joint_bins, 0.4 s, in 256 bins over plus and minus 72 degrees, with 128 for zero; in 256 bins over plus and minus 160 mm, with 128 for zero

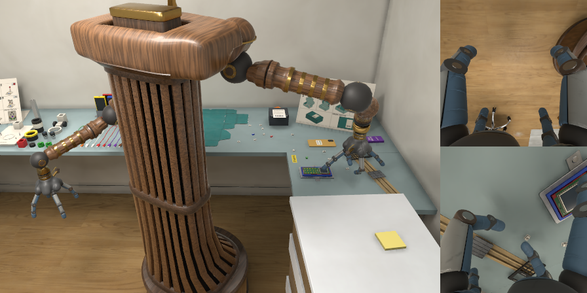R joints 82 83 -124 89 83 -56 -26, 513 -647 819, -1 1 -100, 80 60 0, 55, tips 0 -37 167, 146 0 157, 0 37 167, -145 0 158. L joints 88 35 85 75 -35 -80 -1, -334 621 662, 0 0 -100, 96 -27 0, 195, tips 0 110 179, 110 0 179, 0 -110 179, -110 0 179. Torso joints 436. Base. Camera -1053 -930 1866, 70 48 -52, 54 -84 -4

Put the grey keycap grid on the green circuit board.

120 122 136 95 141 123 89 72 128 128 128 128 128 128 128 128 128 128 128 128 128 128 128 128 128 128 128 255 128 128 128 128 128 128 128 128 128 128 128 128 128 128 128 128
